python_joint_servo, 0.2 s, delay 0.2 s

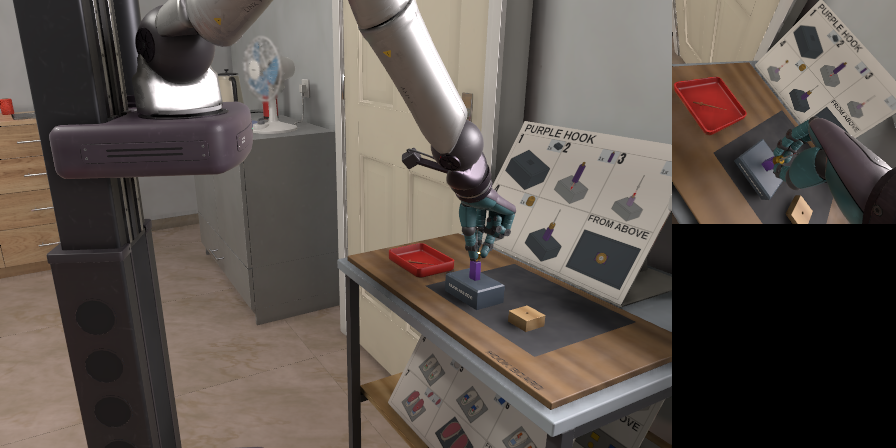R joints 43 69 38 99 4 6 -80, 545 -4 102, -1 0 -100, 70 71 0, 7, tips 14 35 124, 25 57 125, 6 56 124, -10 42 56, -22 42 51. Torso joints 805. Base. Camera 274 -898 461, 3 95 -32, 100 -4 -3
arm.servo_j([0.748, 1.210, 0.665, 1.733, 0.074, 0.111, -1.396])
arm.gripper.move(0.007)
arm.move_thumb(0.014, 0.035, 0.124)
arm.move_index(0.025, 0.057, 0.125)
arm.move_middle(0.006, 0.056, 0.124)
arm.move_ring(-0.010, 0.042, 0.056)
arm.move_little(-0.022, 0.042, 0.051)
torso.move(0.805)
base.move(0.000, 0.000, 0.000)

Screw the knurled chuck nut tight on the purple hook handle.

arm.servo_j([0.516, 1.162, 0.637, 1.927, 0.745, -0.760, -0.916])
arm.gripper.move(0.000)
arm.move_thumb(0.018, 0.049, 0.119)
arm.move_index(0.023, 0.049, 0.123)
arm.move_middle(0.006, 0.053, 0.123)
arm.move_ring(-0.011, 0.044, 0.055)
arm.move_little(-0.021, 0.041, 0.051)
